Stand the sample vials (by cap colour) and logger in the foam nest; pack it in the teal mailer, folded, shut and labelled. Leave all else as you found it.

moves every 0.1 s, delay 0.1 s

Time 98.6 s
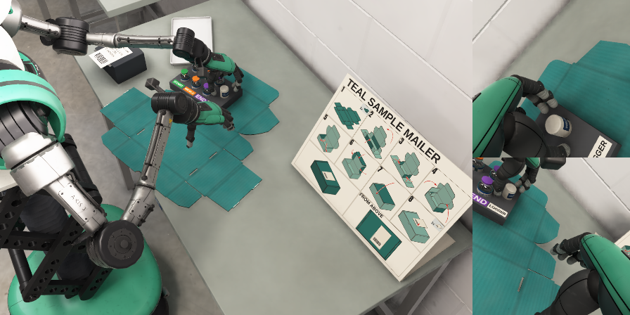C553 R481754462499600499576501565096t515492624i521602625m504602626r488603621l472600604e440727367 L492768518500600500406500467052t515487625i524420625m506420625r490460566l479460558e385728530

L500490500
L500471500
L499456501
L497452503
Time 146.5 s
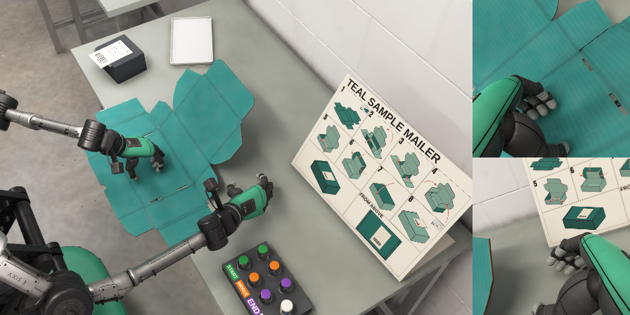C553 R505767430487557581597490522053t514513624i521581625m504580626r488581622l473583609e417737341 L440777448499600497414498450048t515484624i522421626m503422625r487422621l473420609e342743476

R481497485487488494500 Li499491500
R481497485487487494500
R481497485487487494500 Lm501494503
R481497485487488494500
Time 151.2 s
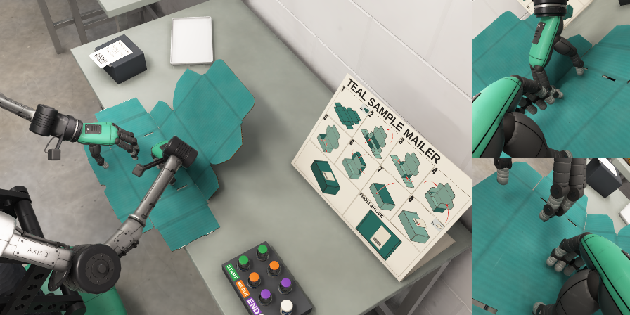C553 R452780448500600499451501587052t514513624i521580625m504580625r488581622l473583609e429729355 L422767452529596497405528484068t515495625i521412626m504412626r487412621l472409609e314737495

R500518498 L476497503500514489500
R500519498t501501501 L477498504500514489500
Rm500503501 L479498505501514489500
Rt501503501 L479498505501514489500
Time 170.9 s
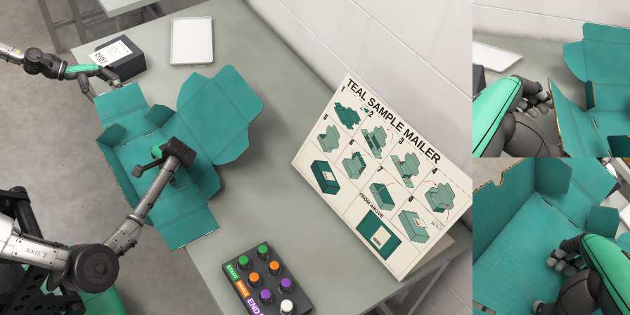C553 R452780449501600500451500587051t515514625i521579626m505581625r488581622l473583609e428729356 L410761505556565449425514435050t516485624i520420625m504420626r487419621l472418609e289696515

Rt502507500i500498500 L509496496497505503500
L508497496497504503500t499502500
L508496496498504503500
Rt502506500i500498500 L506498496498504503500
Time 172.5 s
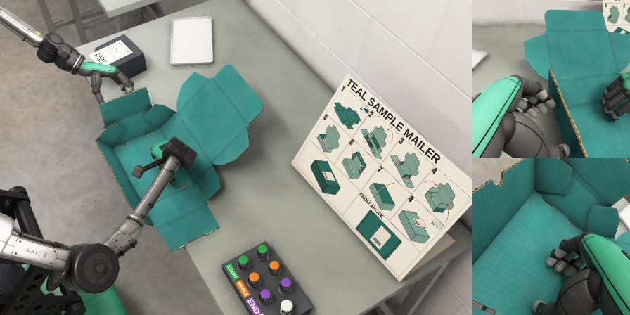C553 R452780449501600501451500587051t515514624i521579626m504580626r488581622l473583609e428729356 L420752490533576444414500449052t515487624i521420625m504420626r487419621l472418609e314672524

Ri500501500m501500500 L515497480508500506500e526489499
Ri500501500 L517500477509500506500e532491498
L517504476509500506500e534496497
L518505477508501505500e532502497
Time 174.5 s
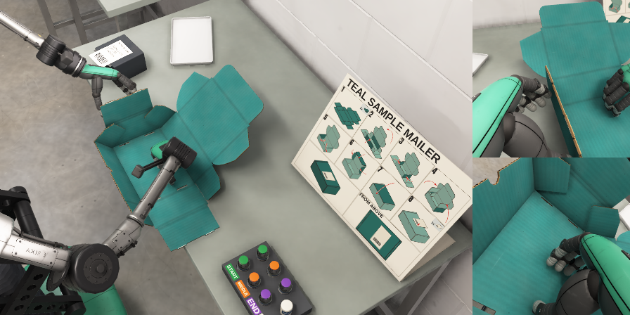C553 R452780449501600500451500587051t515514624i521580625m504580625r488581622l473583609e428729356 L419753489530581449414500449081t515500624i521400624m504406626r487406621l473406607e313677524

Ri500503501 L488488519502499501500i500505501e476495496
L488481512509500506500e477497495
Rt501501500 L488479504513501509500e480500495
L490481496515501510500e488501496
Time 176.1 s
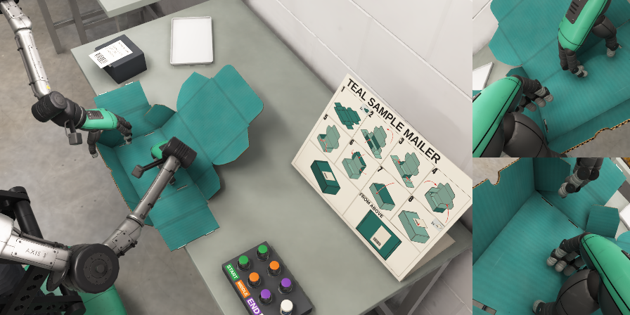C553 R452780448501600500451500587051t515515624i521580625m503580625r488581622l473583609e428729356 L418763457499600499414499449078t515500624i521407625m504406626r487406621l473405607e357678514

Rt501499501m501500500 L513528509496500506500
L515523510497500505500
L515520510497500504500
L513519509498500503500t501498500
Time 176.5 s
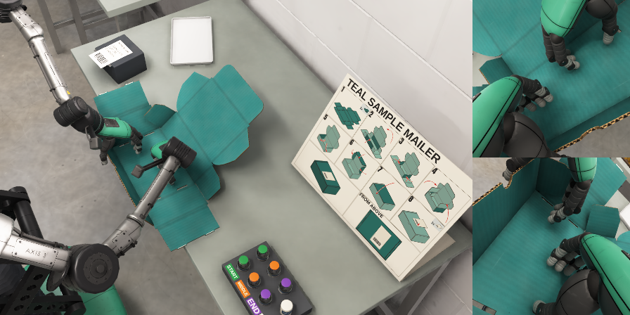C553 R452780448501600500451501587051t515514624i521580625m504580625r488581622l473583609e428729356 L423774460490599493415488449080t514501624i521407625m504406626r487406621l473405607e360683512

Ri501505501m500500501 L508517506499500502500
Rt501498501 L503516503t501497501
L500516501
Li501497500m500494501
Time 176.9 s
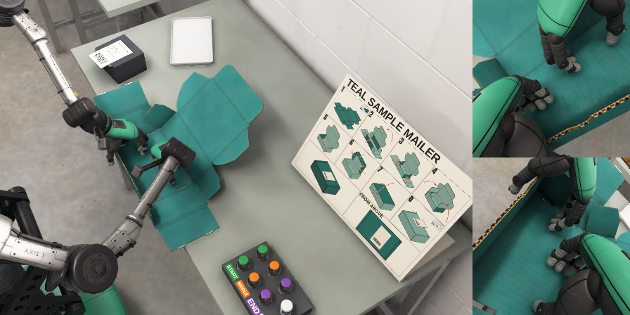C553 R452780448502600500451501587050t515515625i521580625m504580626r488581622l473583609e428729356 L425777461490599493415488449075t515501624i520410625m504411625r487406621l473405607e361685511

Rt502498500m500501500 Lt500497500i501496500m500493500
Rt502498500 Lm500492501
R501515496t501502500i501499500m500496500r500497500l500497500 Li502495500m501491501
R501496494499501502500t501508500i500496500m500495500r500491500l500492500 Li502494500m501491501
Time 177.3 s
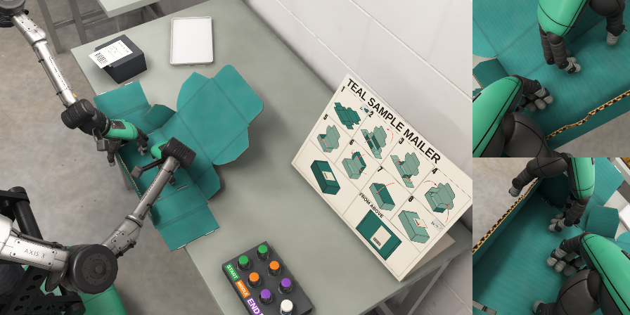C553 R452780448502600501451500587051t515514624i521580625m504580625r488581622l473582609e428729356 L425777461492599494415490449073t515498624i520409625m504410625r487406621l473405607e361686511

R502477491499503502500t501504500i501491500m500495500r500493500l500495500 Lt501500500m501490501
R507469489500507503500t500504500i500495500m500495500r500495500l500496500 Lt500501500i503493500m500489501
R509476484500512505500t500504500i500495500m500495500r500496500l500496500 Li503492500m500489501
R511486481500516507500i500496500m500496500 Li503491500m500488501
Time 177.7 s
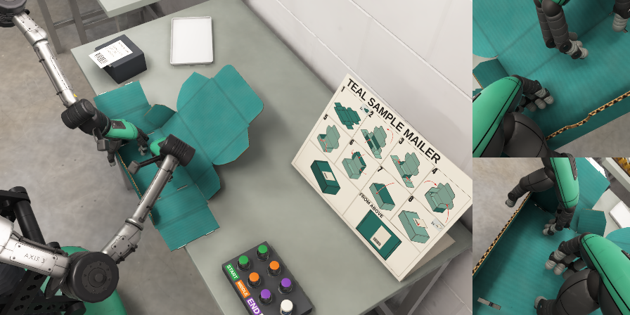C553 R452771444498600500458500591038t515520624i521573625m504573625r488573622l473575609e429728351 L426777461492599494415490449074t515499624i520410626m504410625r487406621l473405607e360686512

R513491481500517507500t500507499i500495499m500498499 Lm500488501
R513493481500517507500t502521494i500488497m500494498 Li503490499m500488501
R512494480500517507500t500499500i500501500m500499500 Li504490498m500488500
R512494480500517507500t499493502i500504501m500501501 Li504489498
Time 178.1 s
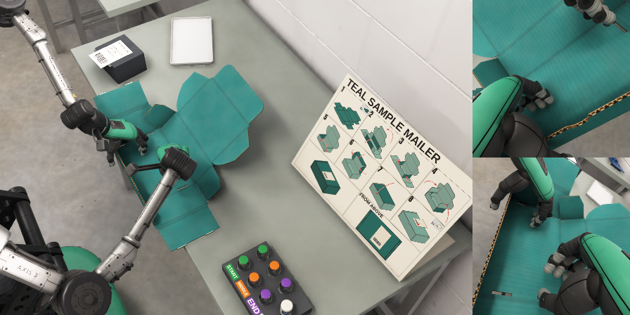C553 R456766435489599502482496598016t516534622i521564624m504568624r488570622l473573609e428727341 L425777461492600494415490449075t515499624i520410626m504409625r487406621l473405607e360686511

R513494481500517507500 L500515502t500500501m500487500
R513494481501518507500 L500515502
R513494481501518507500t500499500 Li503491498
R513496483501517507500
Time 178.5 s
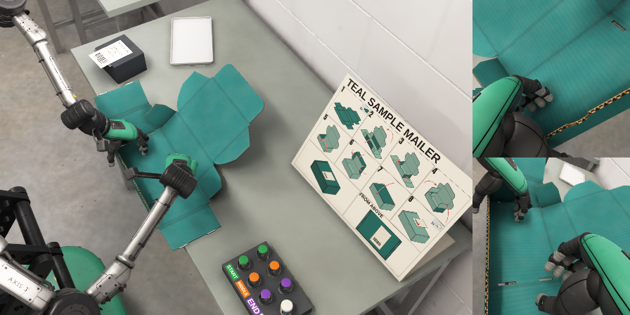C553 R460762426481598508509494599031t515524625i521570625m504570625r488570622l473573609e425726331 L425777461492600494415490449079t515500625i521407625m504407624r487406621l473405607e361686511

R514497484502516507500e495493480 Lt500497500i501500500m500499501r500505500l500504502
R515498485502516507500 Lt500491501i498509502m500502502r500506500l500505502
R516499486503517507500 Lt501485501i498513502m500504502
R516500488504517507500 Lt500490500i498510501
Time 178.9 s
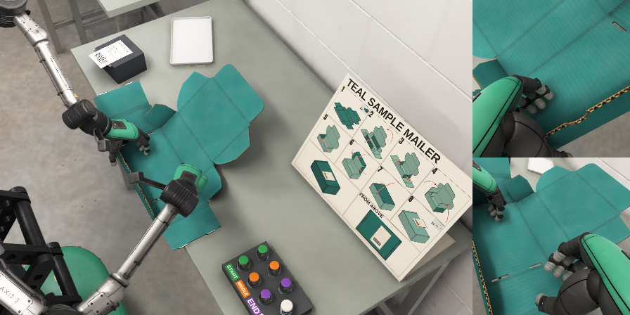C553 R465760419475595516534493594031t515524625i521570625m504570625r488570622l473573609e423724322 L426777462492600494414490449073t515496625i523405625m504411624r487411621l473409609e361686511

R516500488505516507500 Lt500497500r500502500l500502500
R516501489505516507500 Lt500502500i499507501m501500501
R517502490505516507500 Lt500504500i499505501m501499501
R517503490506516507500 Lt500504500
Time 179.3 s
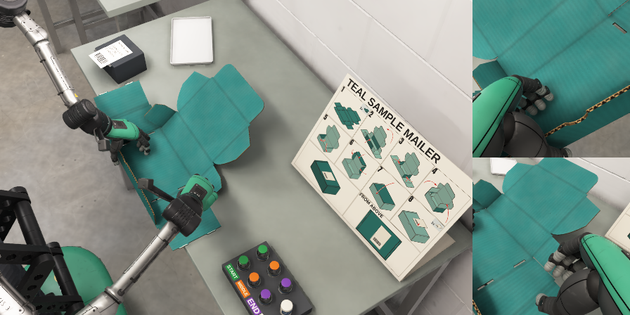C553 R471760414471591530556491582031t515523625i521570625m504570625r488570622l473573609e419723317 L427777462493600494414491449069t515493625i522406625m503412625r487413621l473412609e361686511

R516503490506516507500 Lt500504500i499504501m501498501
R516503490505517507500
R517504492505516507500 Lt500502499i499503500
R519509501505514507500
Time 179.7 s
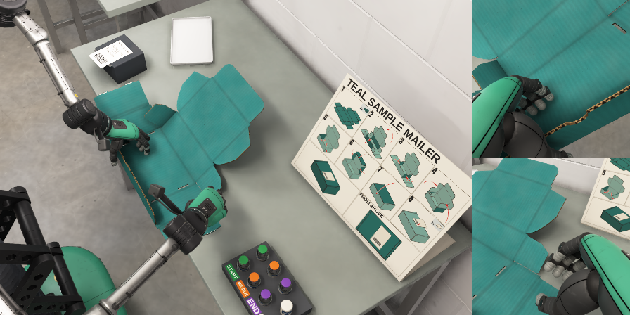C553 R477760410471585545575491565031t515523625i521570625m504570625r488570622l473572609e415723313 L427777462493600494414491449074t515498625i522405625m503412625r487414621l473412609e361686511

R522516512504512507500 Lt500501500
R526524525502509508500
R526529534501506508500
R518527536501504506500
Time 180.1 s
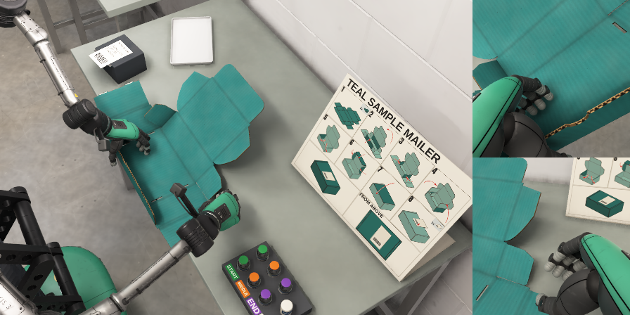C553 R486767417470579554585497552031t515523625i521570625m504570625r488570622l473572609e416728320 L427777462493600494414491449077t515500625i522405625m503411624r487414621l473412609e361686511

R508521533501503504500
R498515528
R491509524499501500500
R487504516497501500500
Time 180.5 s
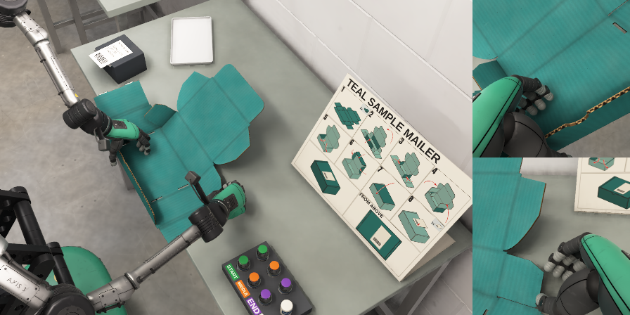C553 R488775429467576556587501549031t515523625i521570625m504570625r488570622l473572609e420733335 L427777462493600494414491449076t515500625i522405625m503412624r487414621l473412609e361686511

R484498509495500500500
R481494499492498499500
R479491493491496498500
R479490493491495496500i500499500
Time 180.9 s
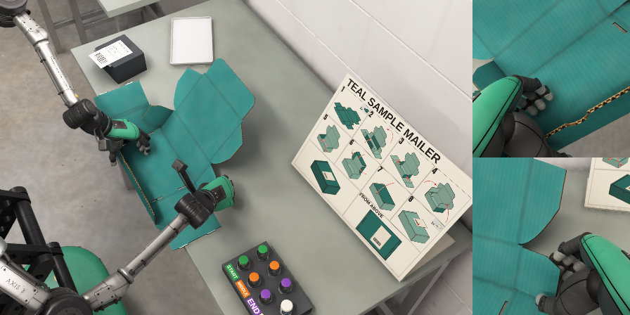C553 R481773431468581549586504550032t515523625i521571625m504570625r488570622l473572609e419733333 L427777462492600494414490449076t515500625i522405625m503412624r487414621l473412609e361686511

R478492496491493493500i500498500
R477493500490492491500i500497500
R478494505490492489500
R482496511490491487500
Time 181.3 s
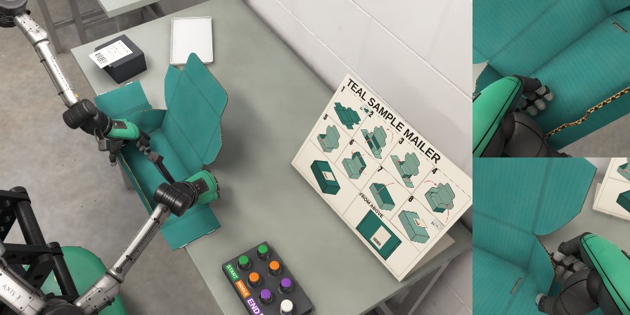C553 R471770429474590534582502558032t515524625i521571626m504570625r488570622l473572609e419731327 L427777462492600494414490449076t515500625i522405625m503412624r487414621l473412609e361686511

R485497516490491487500i500497500
R488498520491491487500
R490500522492490487500i500498499
R493504524493490488500
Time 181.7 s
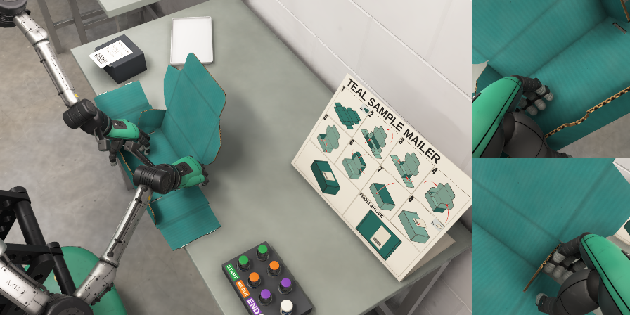C553 R465769435489598519573495568031t515524625i521569626m504570625r488570622l473572609e420731331 L427777462492600494414490449076t515500625i522405625m503412624r487414621l473412609e361686511

R496507526495490490500
R501511525498491496500i500502500
R505513522501492501500
R505509514i500503501
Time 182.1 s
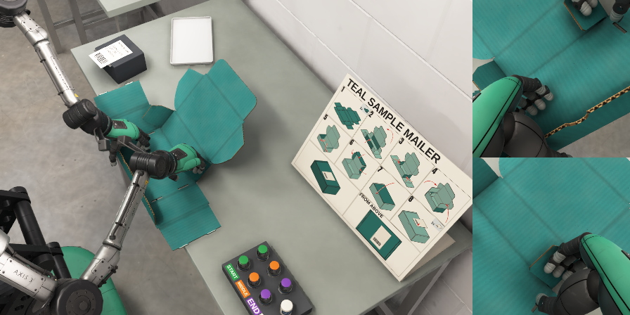C553 R464772445497599512562492578030t515524625i521568625m504570625r488570622l473572609e422733339 L427777462492600494414490449076t515500625i522405625m503412624r487414621l473412609e361686511

R504501504502498501500
R504491494501499498500
R504484487501500495500
R506480484503499493500
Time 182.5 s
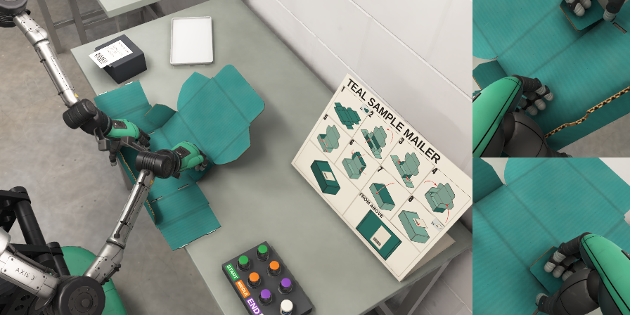C553 R465770445498599514559490580031t515524625i521569625m504570625r488570622l473572609e423732341 L427777462493600494414490449076t515500625i522405625m503412624r487414621l473412609e361686511

R506477482505498493500i501501500
R503472480507496495500
R500471482508495497500
R500482490506496499500
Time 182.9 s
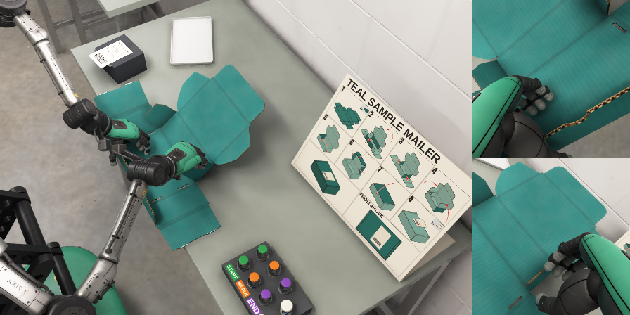C553 R467759437507597523555477581031t515524625i522570625m504570625r488570622l473572609e422728329 L427777462492600494414490449076t515500625i522405625m503412624r487414621l473412609e361686511

R501495497i499499500
R502501501
hold
R502501499t500498500i500502500m500502500r500502500l500502500
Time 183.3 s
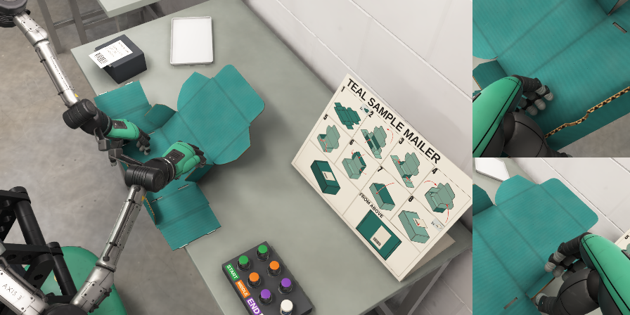C553 R466756435507596526553474581031t515524625i521570625m504570625r488570622l473572609e422726324 L427777462492600494414490449076t515500625i522405625m503412624r487414621l473412609e361686511

R498501480498500499500t500495500i500506500m500505500r500505500l500505500
R492502459496499496500i500505500m500505500e492474459
R484504451495499496500e488464451
R478507453494499498500
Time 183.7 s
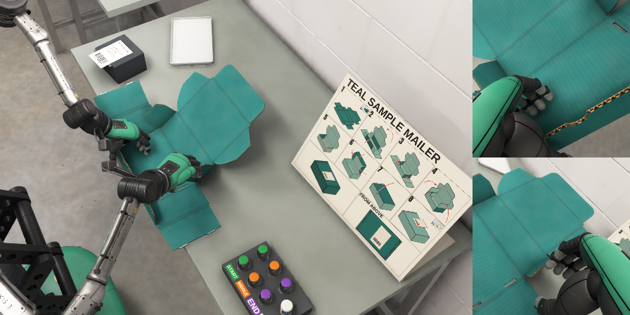C553 R464756423510597523551475582040t515519625i521575625m504575625r488575622l473577609e420720315 L427777462493600494414491449076t515500625i522405625m503412624r487414621l473412609e361686511

R471512460494500501500
R467518468494500502500
R469524487496500503500
R474529506
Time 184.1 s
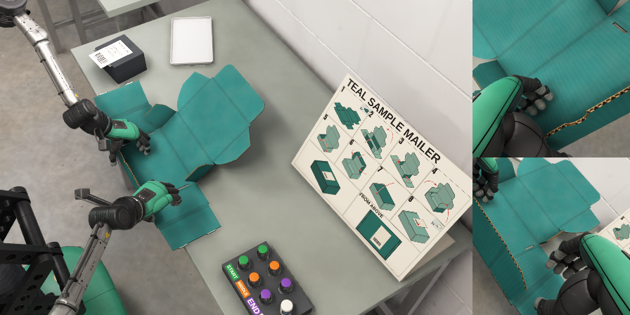C553 R451761407510598516551481584041t515519625i521575625m504575625r488575622l473577609e415704299 L427777462492600494414490449076t515500625i522405625m503412624r487414621l473412609e361686511

R480531519499499501500
R485530523499498500500
R500523520499492500500
R516514516499486500500
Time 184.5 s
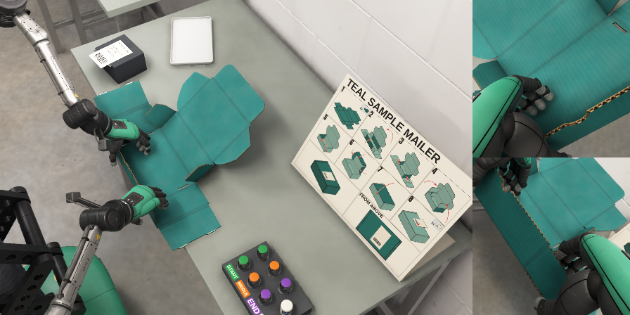C553 R442774415508599515549483586041t515519625i521575625m504575625r488575622l473577609e409717304 L427777462493600494414490449076t515500625i522405625m503412624r487414621l473412609e361686511

R524505515500483500500
R523500517501482501500
R518497522501482500500
R514496526500482500500
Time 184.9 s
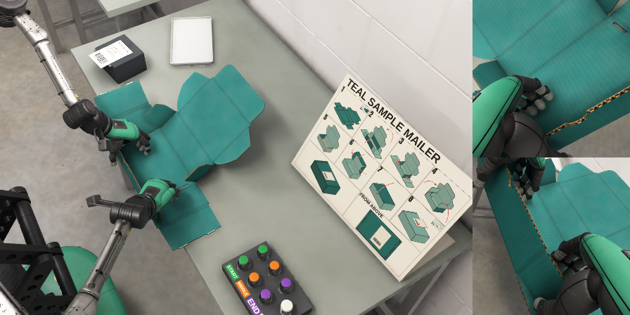C553 R450776421504599516526484595043t515517625i521575625m504575625r488575622l473577609e418717311 L427777462493600494414491449076t515500625i522405625m503412624r487414621l473412609e361686511

R508497529500486500500
R502497530501490500500
R495499529501494500500t500503499
R489500527500495500500
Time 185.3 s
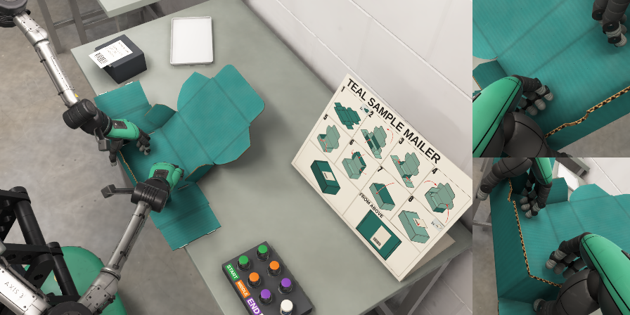C553 R452775433501599517507483598044t515516625i521575625m504575625r488575622l473577609e425720322 L427777462493600494414491449076t515500625i522405625m503412624r487414621l473412609e361686511

R483501523500496500500t501504499
R479501519500496500500
R475502513500496500500t501503500
R475502509500497500500
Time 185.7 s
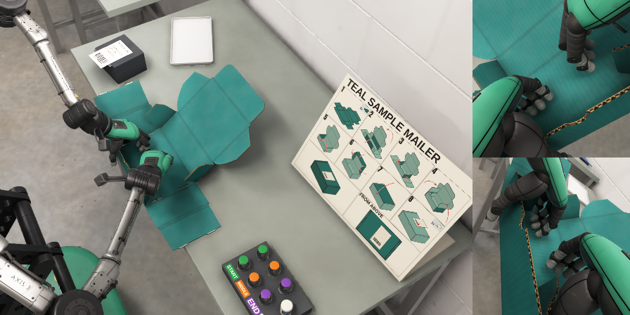C553 R444775442501599517501483599041t515519624i521575625m504575625r488575622l473577609e426725329 L427777462493600494414491449076t515500625i522405625m503412624r487414621l473412609e361686511

hold
R500502502
R513501498500502501500
R524500494500504501500t503500501
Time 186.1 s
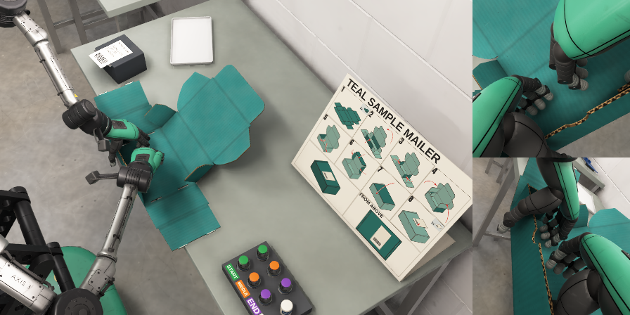C553 R440775443500599517499483599040t514520624i521575625m504575625r488575622l473577609e425726330 L426777462493600494414491449078t515501625i522405625m503411624r487414621l473412609e361686511

R528497489500504500500
R525493486500504500500t501499501
R517482486500504500500t500499500
R509471490t499499500
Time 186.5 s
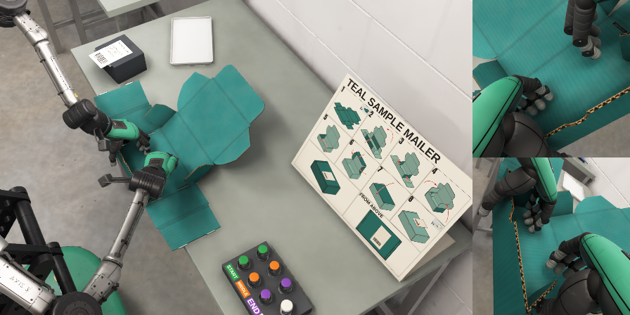C553 R449772438500599517505483598040t516520625i521575625m504575625r488575622l473577609e426723327 L427777462493600494414491449077t515500625i522405625m503412624r487414621l473412609e361686511

R504463494
R501462497500499501500
R504472497502494503500
R510485498504489506500
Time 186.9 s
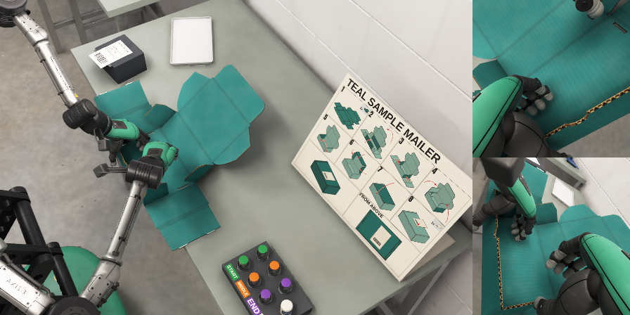C553 R450757435500598518504482598041t515519625i521575625m504575625r488575622l473577609e428717323 L427777462493600494414491449077t515500625i522405625m503412624r487414621l473412609e361686511

R515495498506486508500
R516498498507485509500
R516500498507485509500
R516500499507485509500
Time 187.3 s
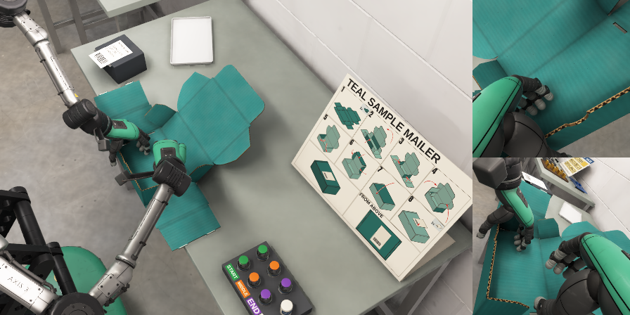C553 R455754434485596525487473595041t515519625i521575625m504575625r488575622l473577609e430717325 L427777462493600494414491449077t515500625i522405625m503412624r487414621l473412609e361686511

R515500499507485508500
R516500499507485508500
R516501499506485509500
R515500499506485508500
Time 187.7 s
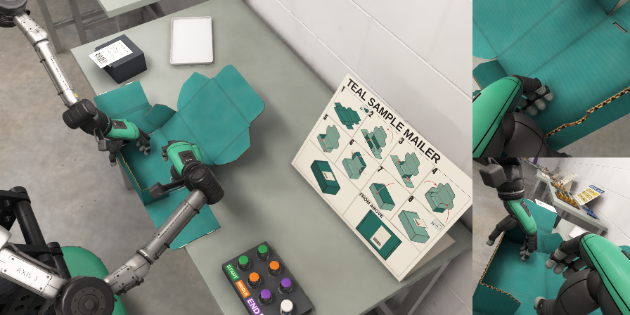C553 R460753433467589530471460587041t515519625i521575625m504575625r488575622l473577609e432720335 L427777462493600494414491449077t515500625i522405625m503412624r487414621l473412609e361686511

R509500500504490505500
R504501501
hold
hold
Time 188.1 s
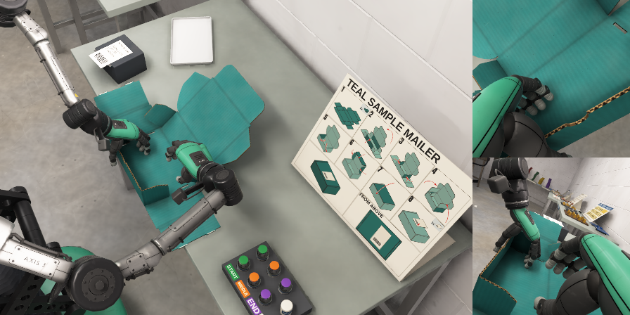C553 R463753433458586530464454581041t515519625i521575625m504575625r488575622l473577609e435720345 L427777462493600494414491449076t515500625i522406625m503412624r487414621l473412609e361686511

hold
Rt512506500i501510500m500503501r500501500
Rt539524494i502529497m500515502r499511501l499503500
Rt551545479i504552484m500549497r497535498l495515497
Rt537560462i504548479m500565483r496551488l492525492
